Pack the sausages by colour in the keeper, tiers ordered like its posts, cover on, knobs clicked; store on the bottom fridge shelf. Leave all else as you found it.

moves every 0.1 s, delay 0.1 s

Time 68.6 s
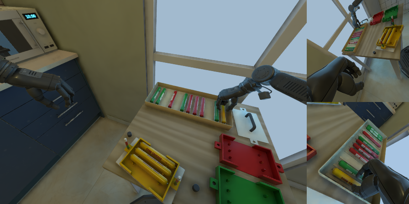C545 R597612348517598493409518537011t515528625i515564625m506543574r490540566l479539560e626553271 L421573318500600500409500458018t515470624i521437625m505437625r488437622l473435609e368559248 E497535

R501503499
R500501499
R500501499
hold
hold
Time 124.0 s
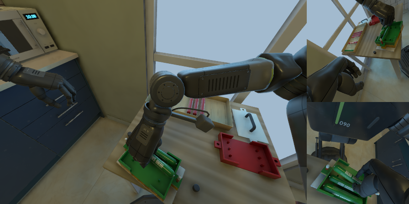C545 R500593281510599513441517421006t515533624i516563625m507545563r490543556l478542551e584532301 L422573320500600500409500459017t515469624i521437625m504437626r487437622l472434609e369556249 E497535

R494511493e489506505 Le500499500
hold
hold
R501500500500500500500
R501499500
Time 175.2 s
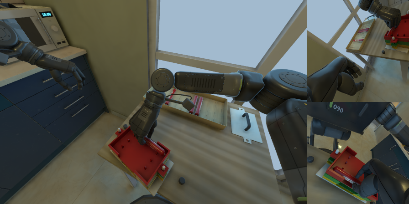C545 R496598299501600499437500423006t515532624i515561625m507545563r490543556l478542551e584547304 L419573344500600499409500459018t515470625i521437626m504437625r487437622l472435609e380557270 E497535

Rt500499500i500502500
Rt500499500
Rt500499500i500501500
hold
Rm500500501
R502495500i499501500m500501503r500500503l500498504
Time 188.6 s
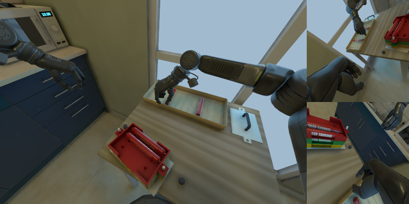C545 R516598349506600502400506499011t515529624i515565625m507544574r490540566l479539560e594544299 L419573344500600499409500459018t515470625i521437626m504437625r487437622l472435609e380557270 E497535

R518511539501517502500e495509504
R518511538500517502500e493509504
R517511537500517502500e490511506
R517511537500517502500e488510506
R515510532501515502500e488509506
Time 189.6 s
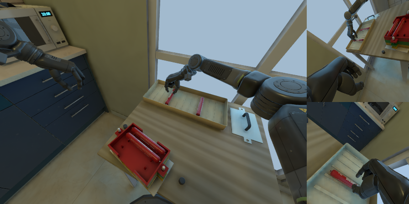C545 R530608381500600500411500545011t515529624i515565625m507544574r490540566l479539560e587552303 L419573344500600499409500459018t515470625i521437626m504437625r487437622l472435609e380557269 E497535

R501499498
R502501498
R503505497501501500500
R504509497
R503511498
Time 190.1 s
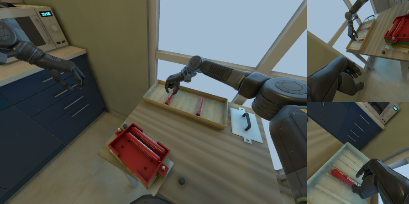C545 R530610380500600500411500545011t515529624i515565625m507544574r490540566l479539560e588553303 L419573344500600499409500459018t515470625i521437626m504437625r487437622l472435609e380557269 E497535

R501511498
R501509498
R501506499
hold
hold
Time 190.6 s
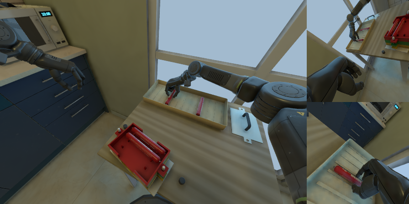C545 R531615380500600501411500545011t515529624i515565625m507544574r490540566l479539560e589556303 L419573344500600499409500459018t515470625i521437626m504437625r487437622l472435609e380557269 E497535

hold
Rt500503501i500495500
hold
Rt500504500
Rt501504499i501496499m500500499
Rt501509497i501491497m500500497r500500497l500500498
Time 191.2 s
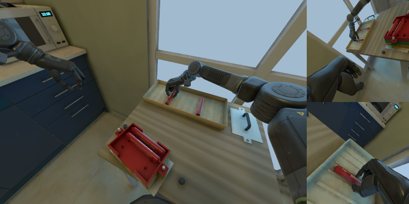C545 R531615380500600501411500545008t515530625i515563626m507544574r490540566l479539560e588556303 L419573344500600499409500459018t515470625i521437626m504437625r487437622l472435609e380557269 E497535

Rt501510496i502489496
Rt501510497i502491497m500500497r500500497l501500497
Rt501514496i502487496m500500497r500500497
Rt501515496m500500497r500500497l501501497
Rm500500497r500500497
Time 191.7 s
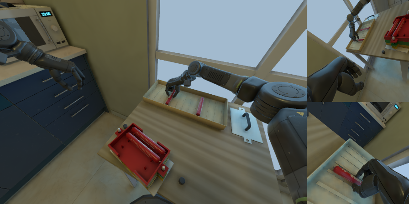C545 R531615380500600501411500545007t515531624i516561625m507544570r490540562l479539557e588556303 L419573344500600499409500459018t515470625i521437626m504437625r487437622l472435609e380557269 E497535

R501494498i502486496m500500497r500500497l500500498
R500486497m500500497l500500498
R497477493500498500500t501513496m500500497r500501497l500500498
R494471485500494499500t501512497i502488496m500500497l500501498
R490469474500489498500t501510497i502490496m500500497e507481495
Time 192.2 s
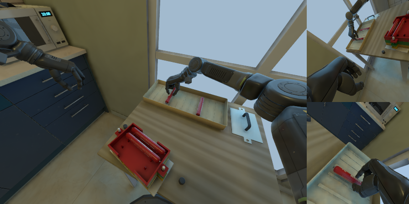C545 R530608378501600501410500543006t515531624i515561626m507544565r491541558l479540553e589553302 L419573344500600499409500459018t515470625i521437626m504437625r487437622l472435609e380557269 E497535

R485472465501485498500t501509498i501491497m500501498r499501499l500501499e508482495
R482475461501483498500i501492498e507485495
R482476459500482498500t501511497i501490497r499502499l500501499e505485495
R482478458500482498500i502489497
R481482457500482498500t501510497
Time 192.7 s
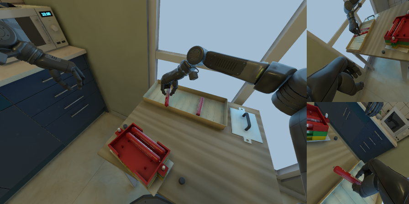C545 R521594359504600503401504515007t515531624i515562626m507545563r490542556l478542551e594544299 L419573344500600499409500459018t515470625i521437626m504437625r487437622l472435609e380557270 E497535

R480488456500482498500t501509497i501490497
R480494456500482498500t501509498i501491497
R480497456500482497500t501508498e494495502
R481498456500482497500t501509498e493493502
R481499455500482498500e491494503
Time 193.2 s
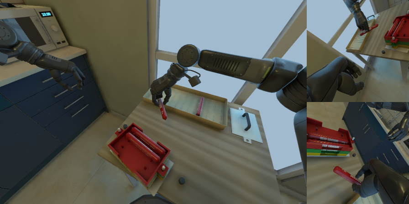C545 R510590336508599506402509481007t515531624i515561625m507545563r490543556l478542551e594540298 L419573344500600499409500459018t515470625i521437626m504437625r487437622l472435609e380557270 E497535

R480500455500482498500t501510497
R480499456500482498500
R480500456500482498500
R481499456500482498500t501510497i501490497e480496507
R481499455500482498500t502511497i502489497e478492506
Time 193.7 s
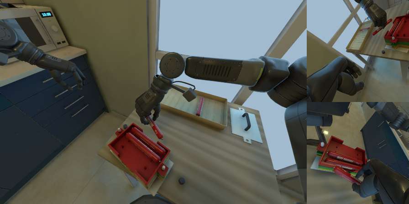C545 R499591312510599510415513449007t515531624i515562625m507545563r490543556l478542551e588538301 L419573344500600499409500459018t515470625i521437626m504437625r487437622l472435609e380557270 E497535

R481499456500482498500
R481499457500483498500i502488496
R484500462500485498500t501511497
R488499470500488498500i501489497e478496504
R493499482500493499500e486497502
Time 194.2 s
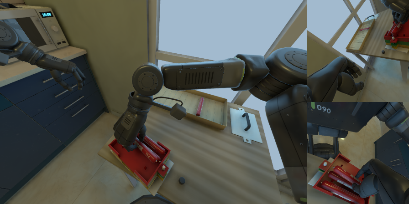C545 R489591290510599514435517426007t516531624i516561625m507545563r490543556l478542551e575535304 L419574344500600499409500459018t515470625i521437626m504437625r487437622l472435609e380557270 E497535

R498499492500497500500e494499501
R501499497e499499500
Rt500509498i501491497
Rt500508498
R500501499t500507498i501492497
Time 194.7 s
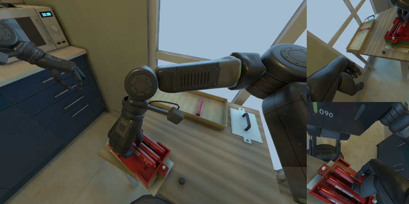C545 R487591287510598514439518423007t515531624i515561626m507545563r490543556l478542551e571533304 L419573344500600499409500459018t515470625i521437626m504437625r487437622l472435609e380557270 E497535

R500503500499500499500i501493498r500500501l500500501
R500506501t501508498m500500501
R501508501499499499500t501511497i501490497
R501510500i502489497r500500499l501500500
R501511499499500500500t501511497m500500499
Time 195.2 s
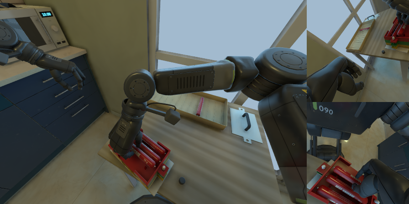C545 R487593287512599513439517422007t515531624i515562625m507545563r490543557l478542552e570536305 L419573344500600499409500459018t515470625i521437626m504437625r487437622l472435609e380557270 E497535

R501510499
R501507499
R501504499
Rt501509498i501491497l500500499
hold
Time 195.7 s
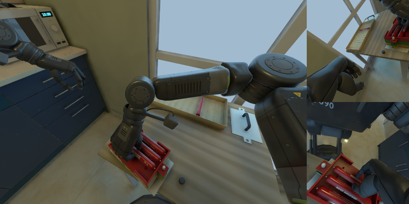C545 R487598287512599512439516422007t515531624i516561626m507545563r490543556l478542551e570539306 L419573344500600499409500459018t515470625i521437626m504437625r487437622l472435609e380557270 E497535

Rt501508498
Ri501492498
Rm500500501r500500501l500500501
Rt501506498i501494498
Rt500502499i500497499m499500500r500501500l501500500
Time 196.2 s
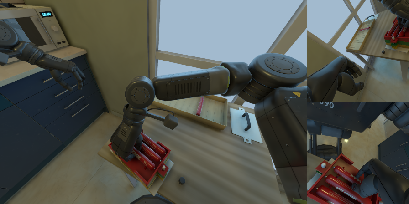C545 R487599287512599512440517422007t515532624i515562626m507545563r490542556l478542551e570539306 L419573344500600499409500459018t515470625i521437626m504437625r487437622l472435609e380557270 E497535

Rt500499500i500500499m500500499r500500499l500500499
Rt500498500i500501500
Rt500498500i500502500
Rt500497500i500502500
hold
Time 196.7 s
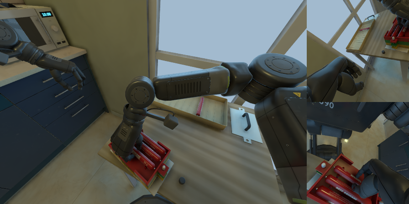C545 R487599287512599512439517422009t515531624i515564626m507545562r490542555l477542550e570539306 L419573344500600499409500459018t515470625i521437626m504437625r487437622l472435609e380557270 E497535

Rt500496501
R501498500
R502492501t500496501
R505486503501502500500
R513484509500506501500e517492495
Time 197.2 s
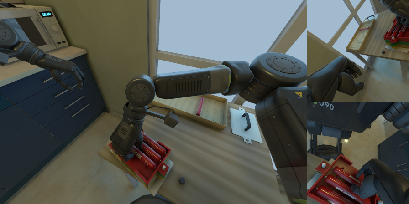C545 R487597288512599512439517422013t515528625i515565625m507545562r490542555l477542550e570538306 L419573344500600499409500459018t515470625i521437626m504437625r487437622l472435609e380557270 E497535

R522484516500510502500t500501500m500499504r500499502l501500501e528493492
R531490525500514502500m500498507r500498506l501498505e537499490
R536496530500516502500m499498507r500499505l501497505e543503487
R539499533499517502500m500498504r500499503l500499504e542506485
R539499533500518502500m499501505r500500502l500500502e539506483
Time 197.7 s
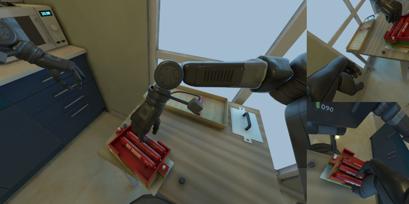C545 R501591300511599509422514439012t515528625i515566625m507543569r490541561l478539555e587536301 L419573344500600499409500459018t515470625i521437626m504437625r487437622l472435609e380557270 E497535

R539501532500518502500r500500502l501500502e537508482
R538500532500518502500m500501504r500500502l501500502e532507482
R539502533500518502500r500500502e531508481
R539506533500518502500m500500501r500500502l500500502e527509482
R538508532500518502500r500500502e522509484
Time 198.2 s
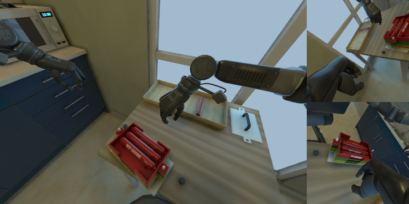C545 R522593318509599505406510468012t515528625i515566625m507543574r490541563l479540558e606540291 L419573344500600499409500459018t515470625i521437626m504437625r487437622l472435609e380557270 E497535

R538510532500518502500r500500502e520509484
R538512532500518502500
R538511532500518502500
R538512532500518502500
R538511532501517502500
